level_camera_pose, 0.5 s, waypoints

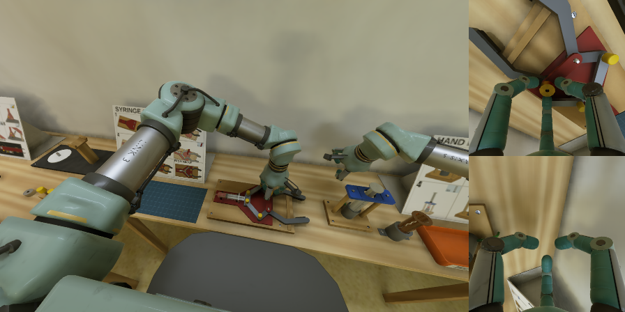R 411 461 400, 16 89 42, 55 -43 71, 29, tips 0 -22 133, 19 11 132, -19 11 133. L 135 523 329, 0 100 0, -45 0 -89, 31, tips 0 23 146, 20 -12 147, -21 -12 147. Base. Camera 581, 0 71 71, 100 0 0
R603615350516589542555457571029t500500500i500500500m500500500 L534631332500600500455500411031t500500500i500500500m500500500 B500500500

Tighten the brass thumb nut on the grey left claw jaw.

Rt500499499m501500500 L534631332500600500565500424031t500501500
